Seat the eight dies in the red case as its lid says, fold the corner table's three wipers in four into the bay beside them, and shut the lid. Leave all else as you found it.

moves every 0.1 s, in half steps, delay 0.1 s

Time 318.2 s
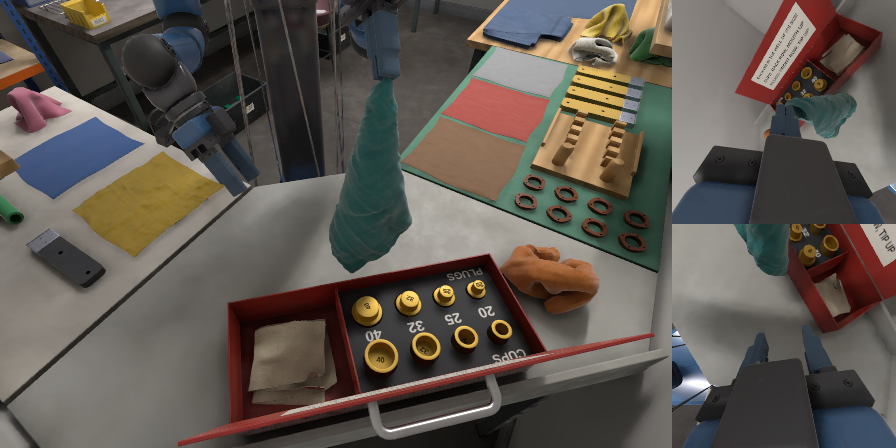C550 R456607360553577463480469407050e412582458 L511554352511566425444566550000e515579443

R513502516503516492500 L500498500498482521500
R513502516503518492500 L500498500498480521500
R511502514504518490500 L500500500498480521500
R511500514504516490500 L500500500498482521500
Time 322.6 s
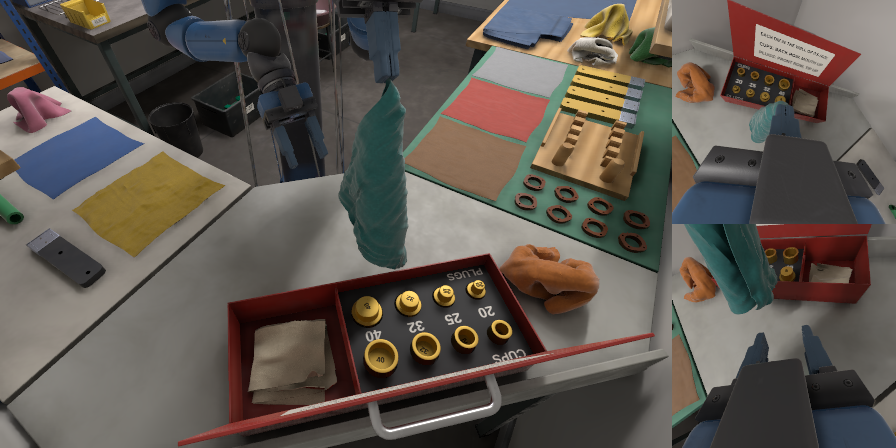C550 R484606373535561429411499455050e402581465 L511554351509569428404488476000e514578439

R540486486494512497500
R527490490496508499500
R513496496499504499500
hold
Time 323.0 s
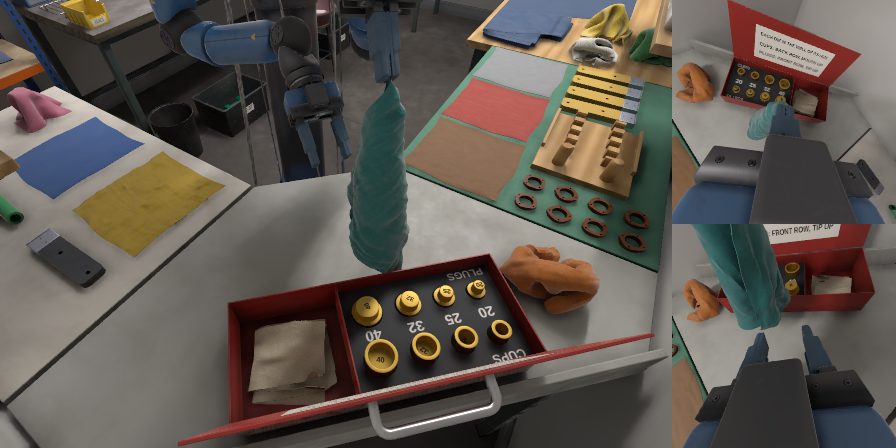C550 R494603370530557424407499463050e410582458 L511554351509569428404488476000e514578439

hold
hold
hold
hold
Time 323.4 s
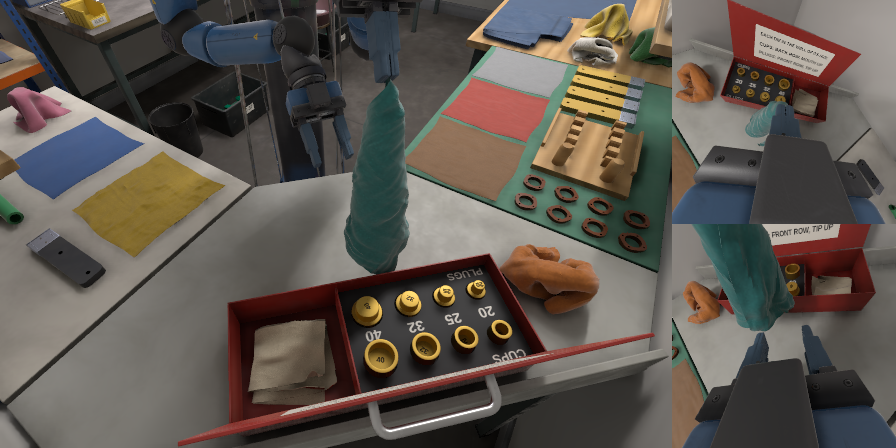C550 R494603370530557424407500463050e411582458 L511554351509569428404488476000e514578439

hold
hold
hold
hold
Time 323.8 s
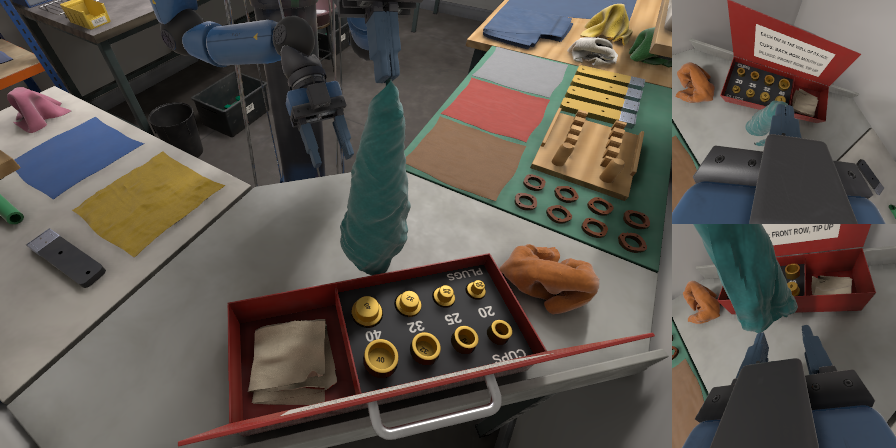C550 R494603370530557424407500463050e411582458 L511554351509569428404488476000e514578439

hold
hold
hold
hold
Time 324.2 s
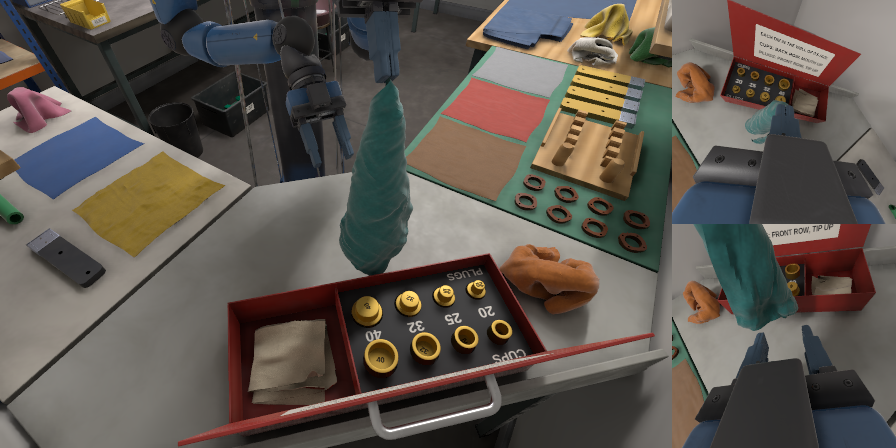C550 R494603370530557424407500463050e411582458 L511554351509569428404488476000e514578439

hold
hold
hold
hold
hold
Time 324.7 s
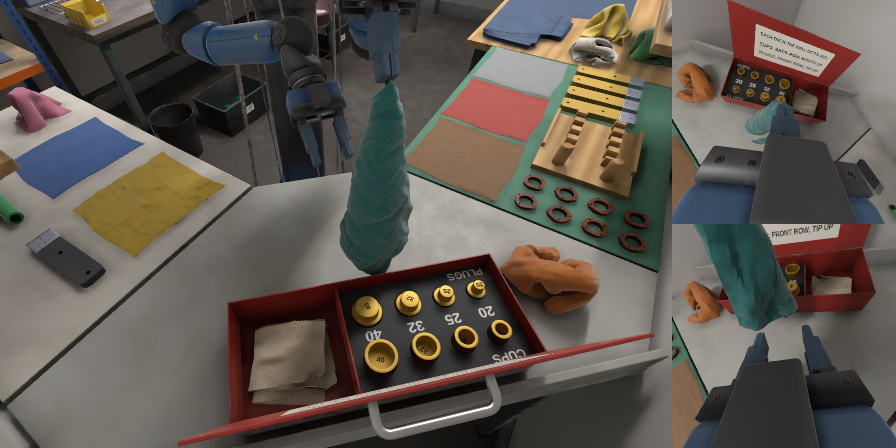C550 R494603370530557424407500463050e411582458 L511554351509569428404488476000e515578439

hold
hold
hold
hold
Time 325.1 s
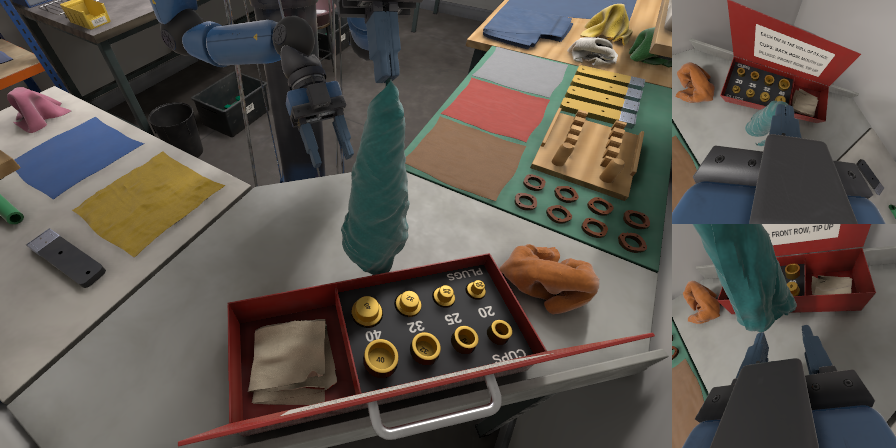C550 R494603370530557424407500463050e411582458 L511554351509569428404488476000e515578439

hold
hold
hold
hold
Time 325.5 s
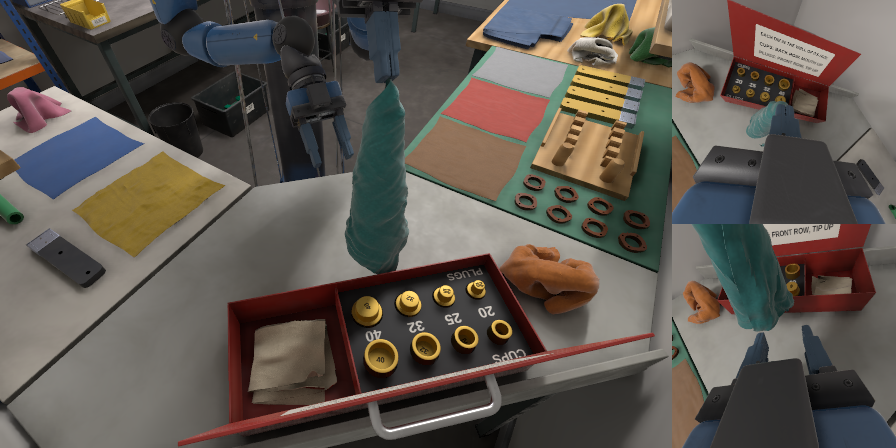C550 R494603370530557424407500463050e411582458 L511554351509569428404488476000e514578439

hold
hold
hold
hold
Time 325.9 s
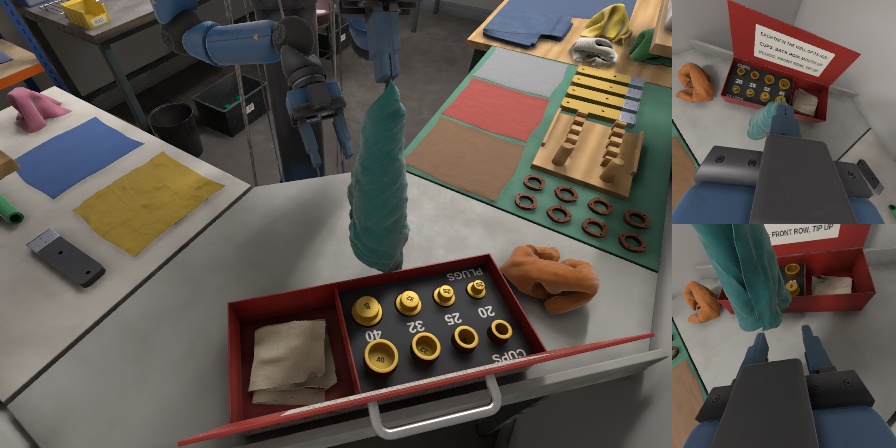C550 R494603370530557424407500463050e411582458 L511554351509569428404488476000e515578439

hold
hold
hold
hold
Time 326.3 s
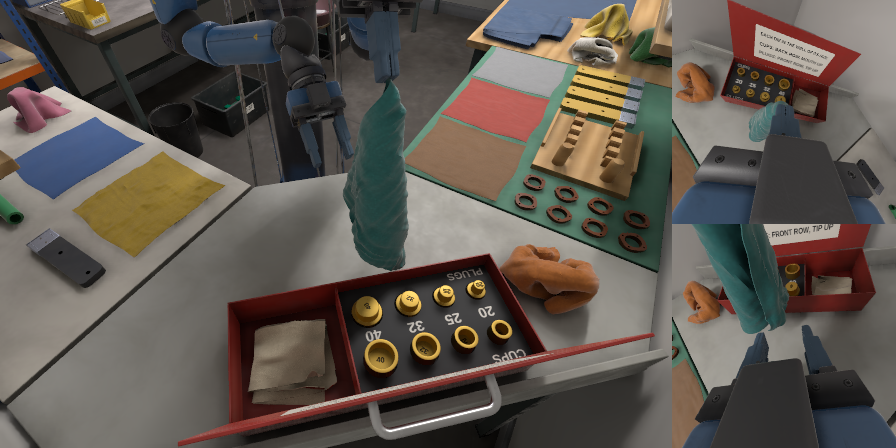C550 R494603370530557424407500463050e411582458 L511554351509569428404488476000e515578439

hold
hold
hold
hold
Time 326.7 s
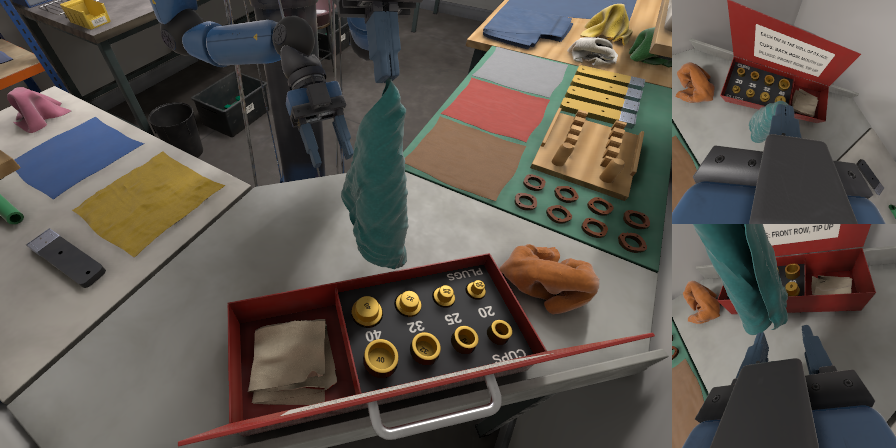C550 R494603370530557424407500463050e411582458 L511554351509569428404488476000e515578439

hold
hold
hold
hold
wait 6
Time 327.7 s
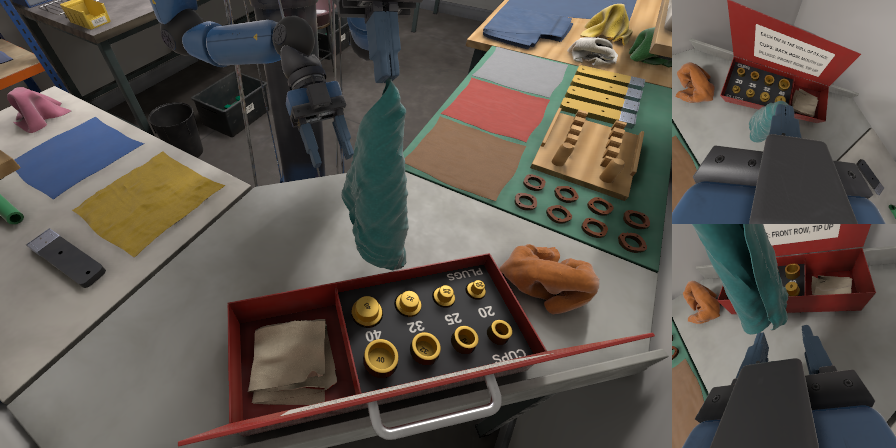C550 R494603370530557424407500463050e411582458 L511554351509569428404488476000e515578439

hold
hold
hold
hold
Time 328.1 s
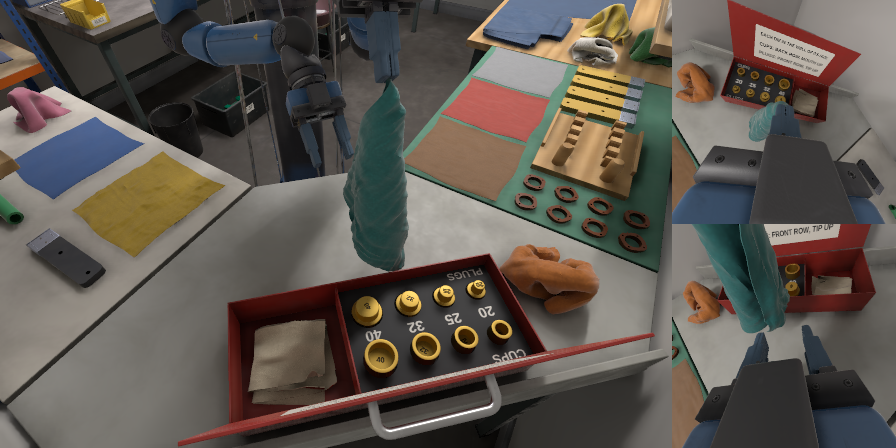C550 R494603370530557424407500463050e411582458 L511554351509569428404488476000e515578439

hold
hold
hold
hold
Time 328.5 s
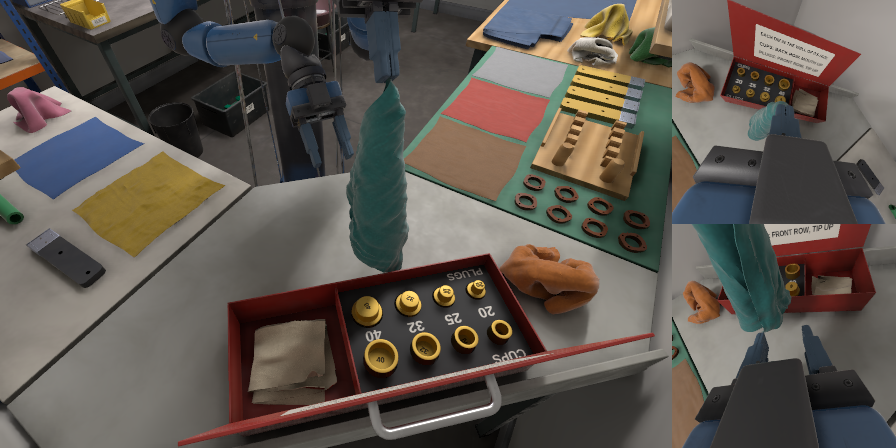C550 R494603370530557424407500463050e411582458 L511554351509569428404488476000e515578439

hold
hold
hold
hold
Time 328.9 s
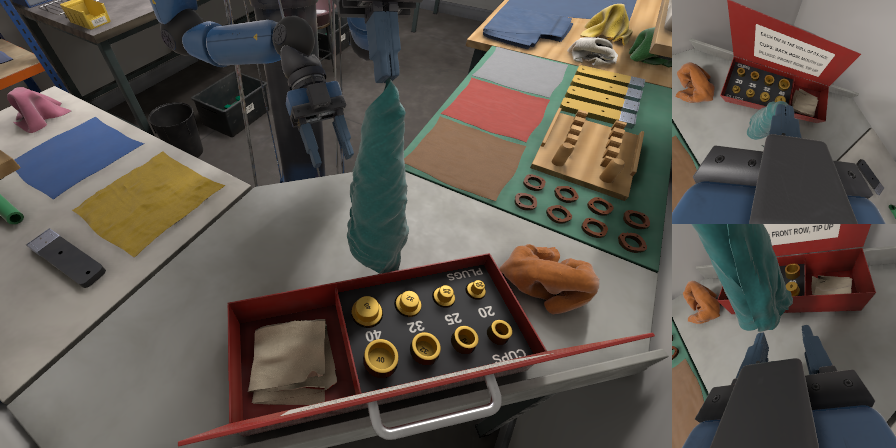C550 R494603370530557424407500463050e411582458 L511554351509569428404488476000e515578439

hold
hold
hold
hold
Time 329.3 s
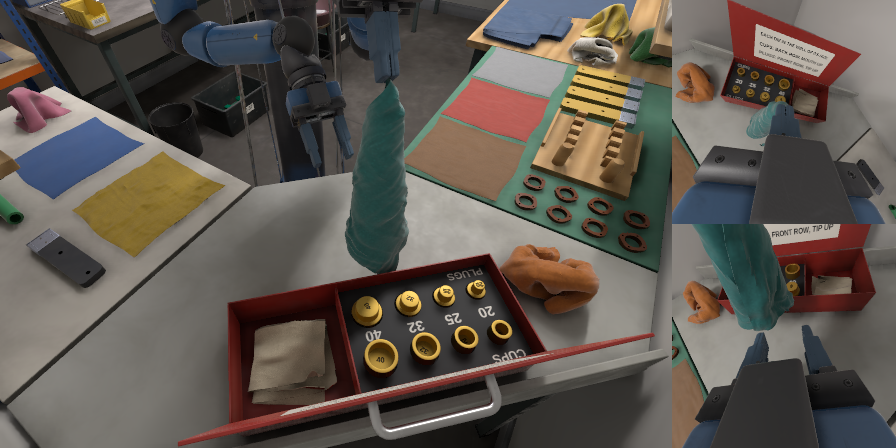C550 R494603370530557424407500463050e411582458 L511554351509569428404488476000e515578439

hold
hold
hold
hold
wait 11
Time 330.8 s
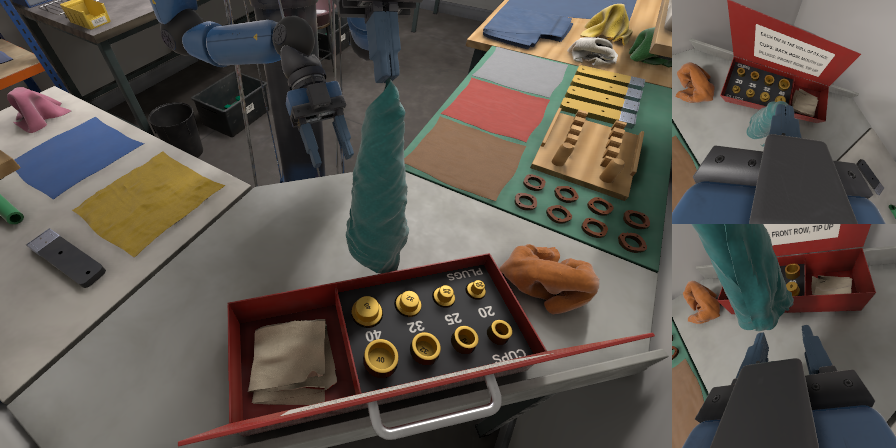C550 R494603370530557424407500463050e411582458 L511554351509569428404488476000e515578439

hold
hold
hold
hold
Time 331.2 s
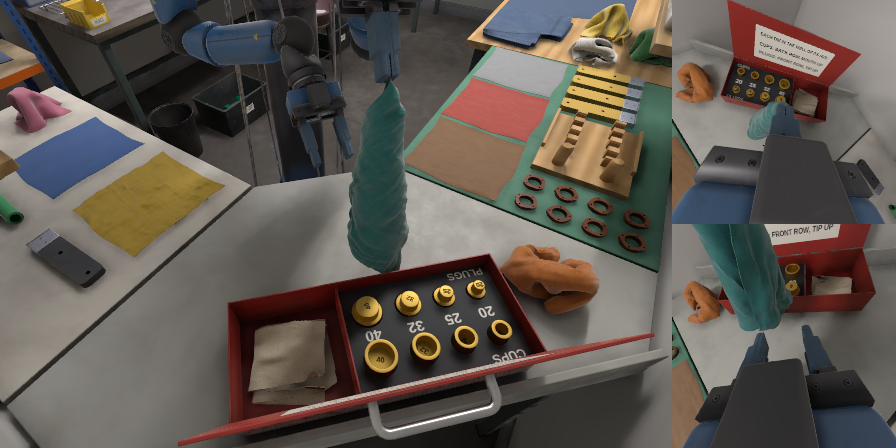C550 R494603370530557424407500463050e411582458 L511554351509569428404488476000e515578439

hold
hold
hold
hold
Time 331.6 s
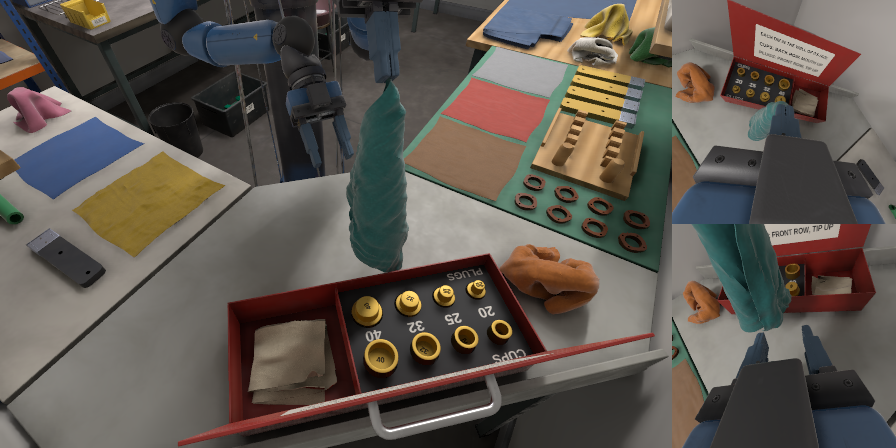C550 R494603370530557424407500463050e411582458 L511554351509569428404488476000e515578439

hold
hold
hold
hold
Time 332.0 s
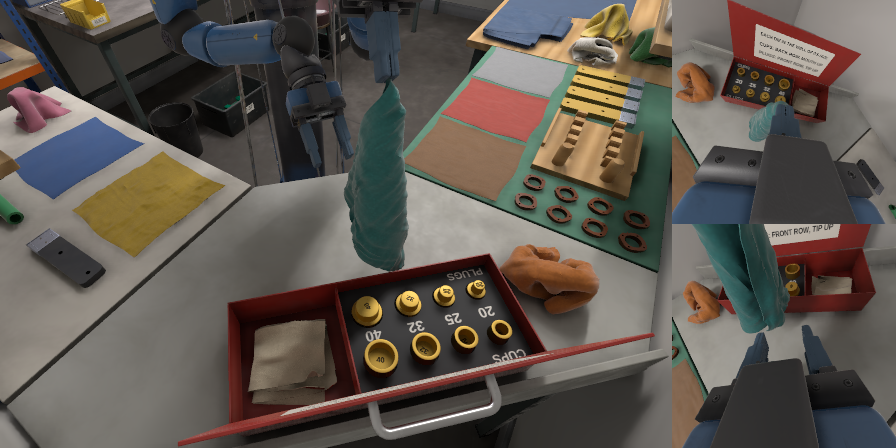C550 R494603370530557424407500463050e411582458 L511554351509569428404488476000e514578439

hold
hold
hold
hold
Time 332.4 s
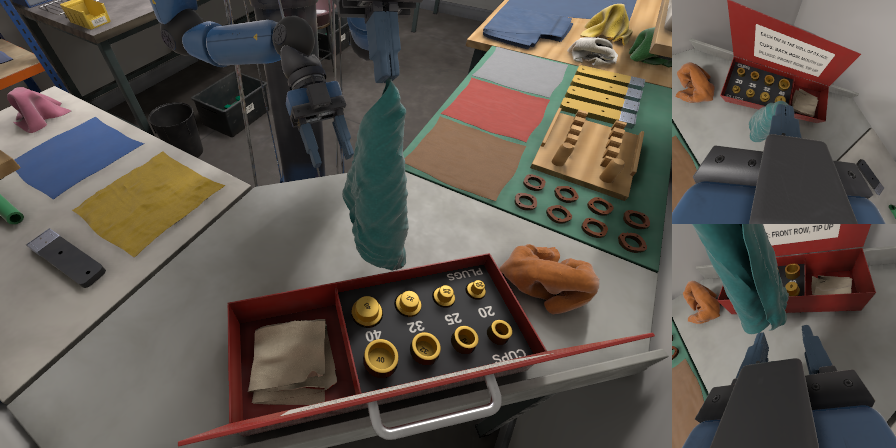C550 R494603370530557424407500463050e411582458 L511554351509569428404488476000e515578439

hold
hold
hold
hold
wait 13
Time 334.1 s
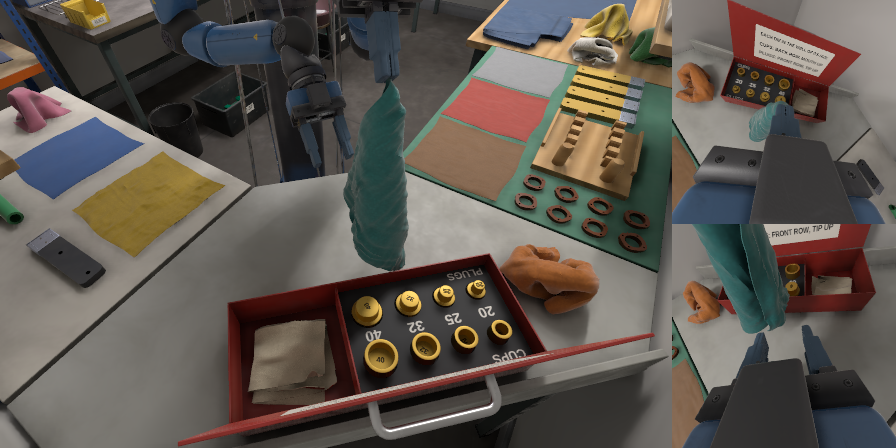C550 R494603370530557424407500463050e411582458 L511554351509569428404488476000e515578439

hold
hold
hold
hold
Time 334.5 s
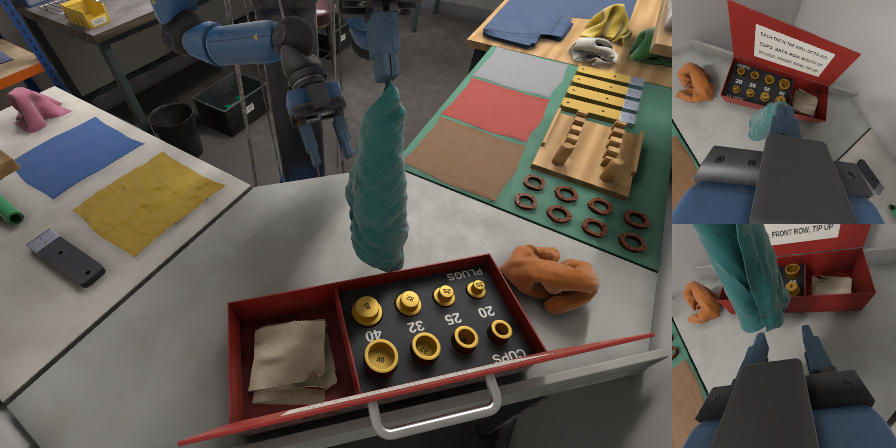C550 R494603370530557424407500463050e411582458 L511554351509569428404488476000e515578439

hold
hold
hold
hold
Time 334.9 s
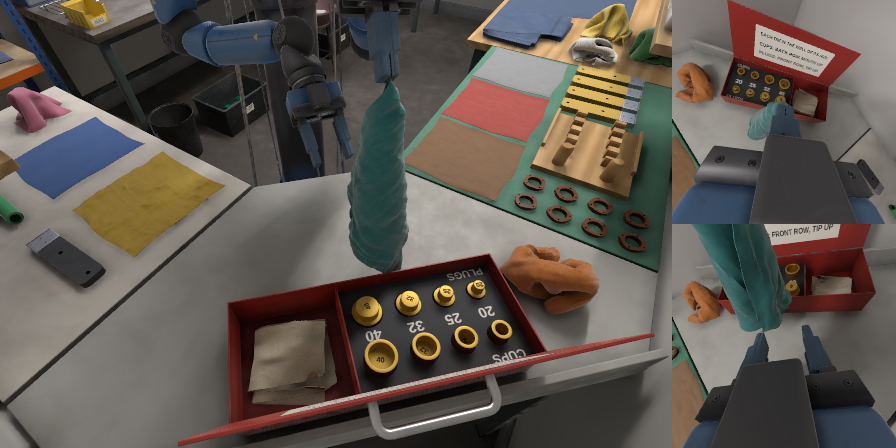C550 R494603370530557424407500463050e411582458 L511554351509569428404488476000e515578439

hold
hold
hold
hold
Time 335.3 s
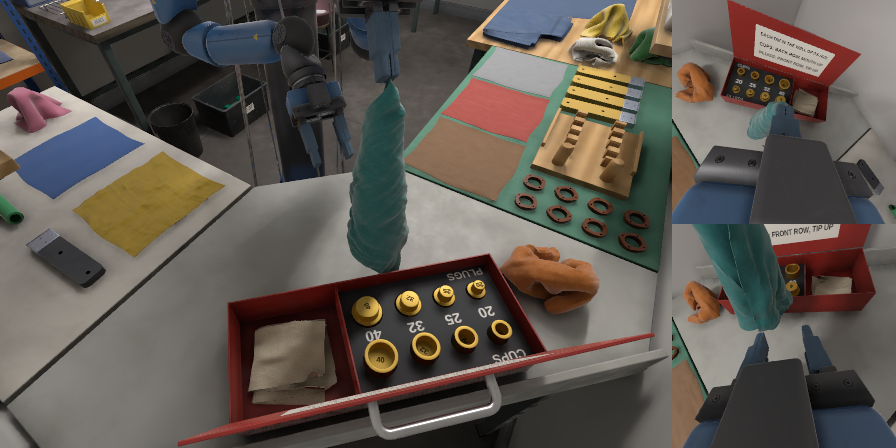C550 R494603370530557424407500463050e411582458 L511554351509569428404488476000e515578439

hold
hold
hold
hold
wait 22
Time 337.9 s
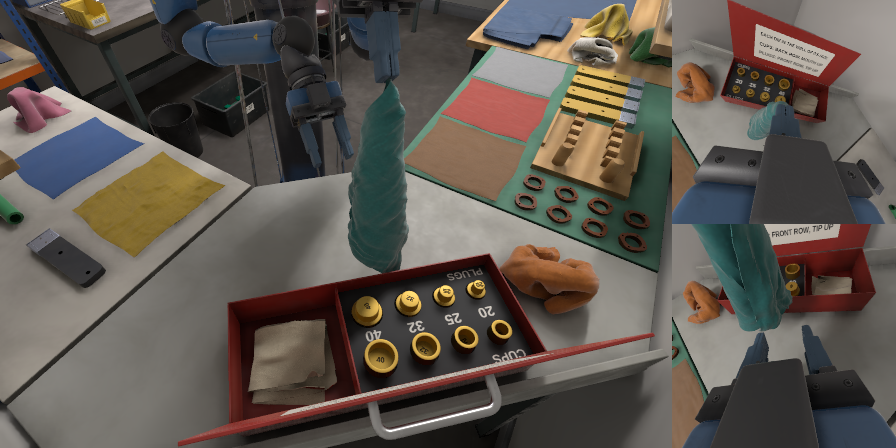C550 R494603370530557424407500463050e411582458 L511554351509569428404488476000e515578439

hold
hold
hold
hold
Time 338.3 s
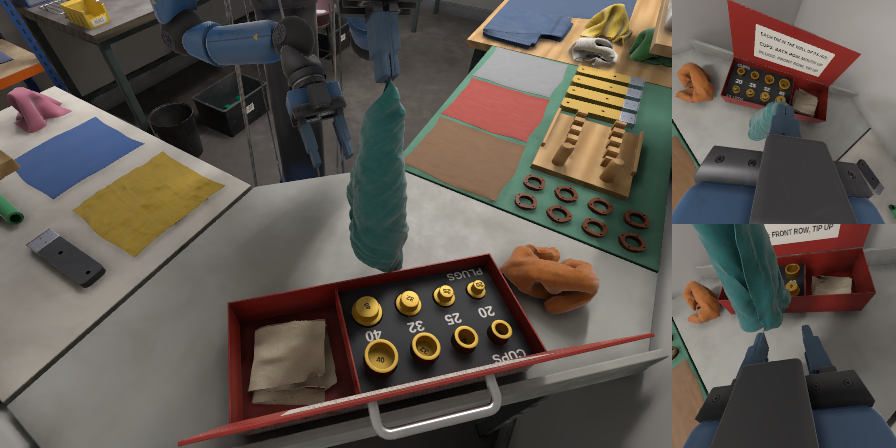C550 R494603370530557424407500463050e411582458 L511554351509569428404488476000e515578439

hold
hold
hold
hold
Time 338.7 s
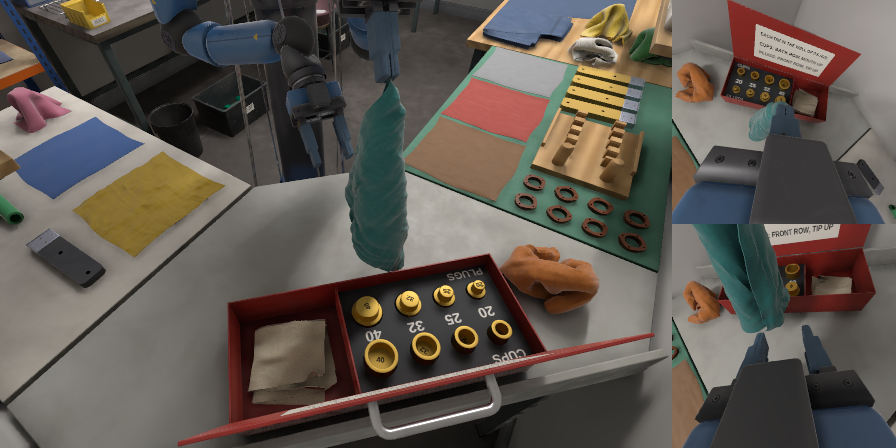C550 R494603370530557424407500463050e411582458 L511554351509569428404488476000e515578439

hold
hold
hold
hold
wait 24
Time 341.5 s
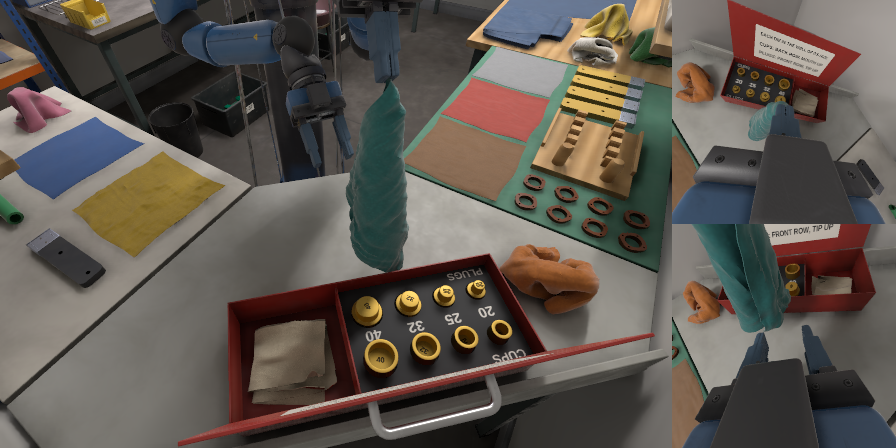C550 R494603370530557424407500463050e411582458 L511554351509569428404488476000e515578439

hold
hold
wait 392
L500500500500498503500
L500500500499494507500
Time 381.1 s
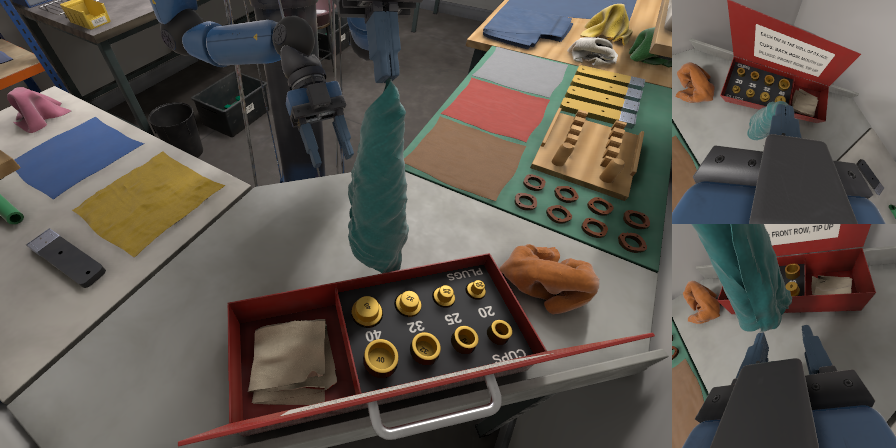C550 R494603370530557424407500463050e411582458 L511554351509569428404487476000e515578439

L500498500498492510500
L500498503500492508500
L499500501499492507500
L500500500499492507500
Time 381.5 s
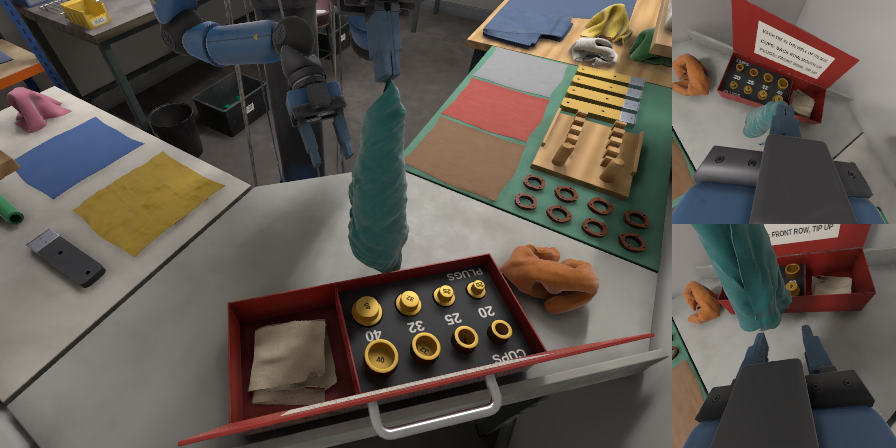C550 R494603370530557424407500463050e411582458 L511554351509569429406481470000e515578439

L500500500500492508500
L500498500500492508500
L500500500499492507500
L500500500497492508500
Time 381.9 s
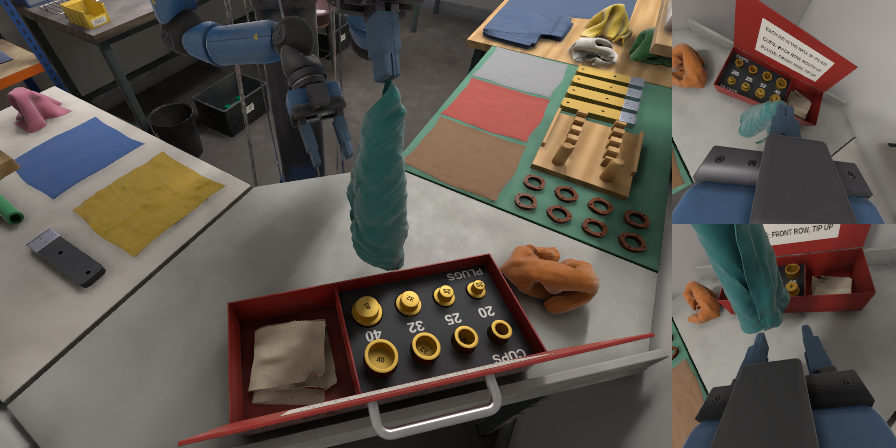C550 R494603370530557424407500463050e411582458 L511554351509569429410475465000e514578439

L500500500498492510500
L501498501500492508500
L500498500499492507500
L500500500499492507500
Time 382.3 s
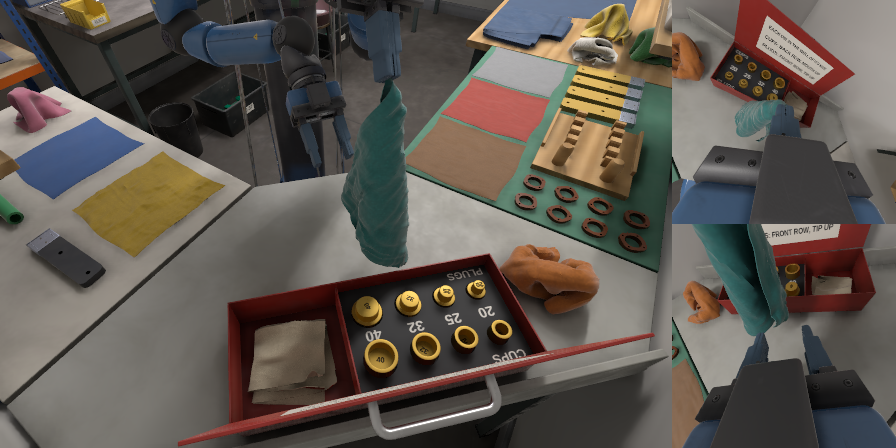C550 R494603370530557424407500463050e411582458 L512554351509569429414469459000e515578439

L499500501500492508500
L499500501500492508500
L500498500499494507500
L500500500499494507500
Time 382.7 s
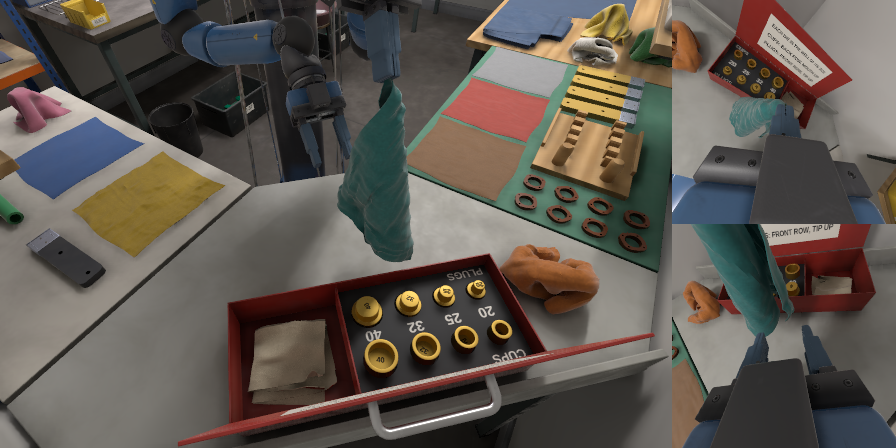C550 R494603370530557424407500463050e411582458 L511554351509570429419464455000e514578439

L501500501498492510500
L500500500498492510500
L500498500499492507500
L499498501499492507500
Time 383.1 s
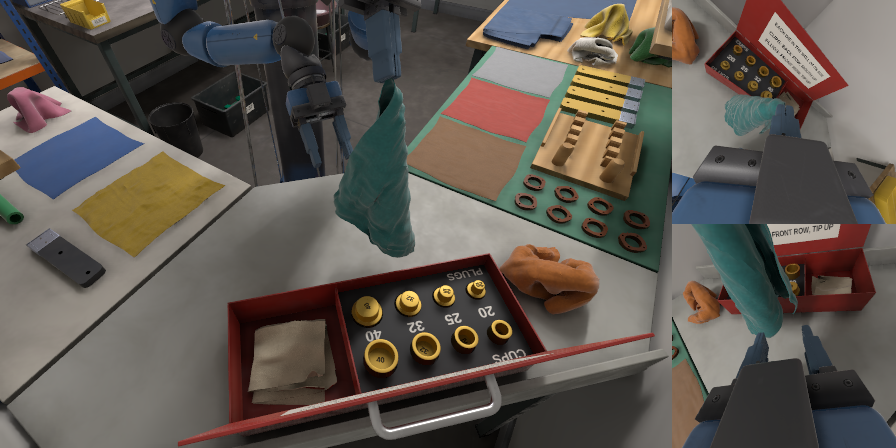C550 R494603370530557424407500463050e411582458 L511554351509569428424458450000e515578439

L499500501499492507500
L500500500500492508500
L500500500500492508500
L500500500499492507500
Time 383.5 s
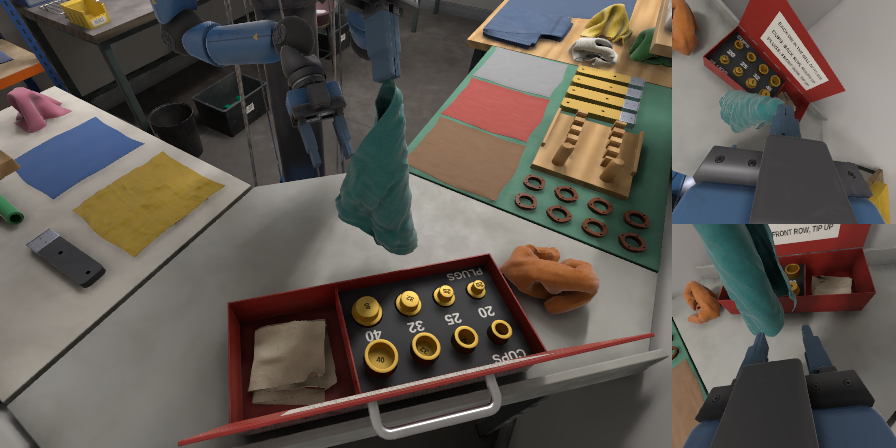C550 R494603370530557424407500463050e411582458 L511554351509569429430453446000e515578439

L500500500499492507500
L500498500500492508500
L500498500498492510500
L500500500497492508500
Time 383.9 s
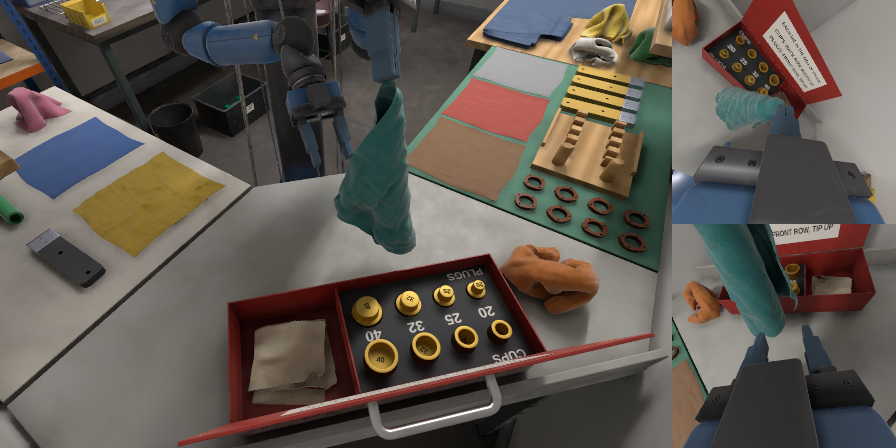C550 R494603370530557424407500463050e411582458 L511554351509570429436449442000e514578439

L501500501499492507500
L501498501499492507500
L500498500499492507500
L500500500500494508500
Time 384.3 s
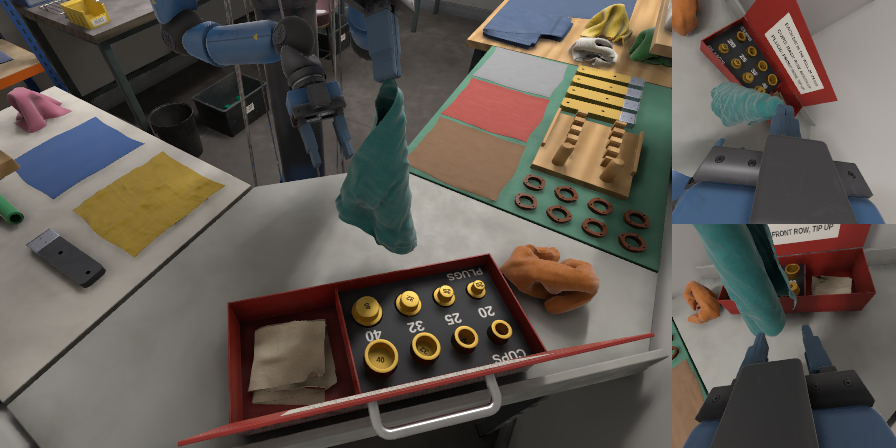C550 R494603370530557424407500463050e411582458 L511554351509569428443445439000e515578439

L500500500500494508500
L500500500499492507500
L499500501499492507500
L499500501500492508500
